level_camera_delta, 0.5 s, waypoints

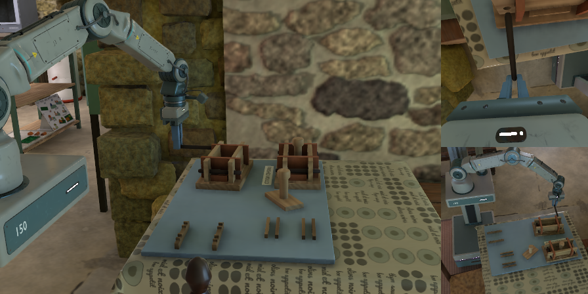R -142 440 1489, 0 100 0, -23 0 -97, 11. Camera 1249, -1 29 96, 100 3 0

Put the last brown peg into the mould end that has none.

R514515497500499500489
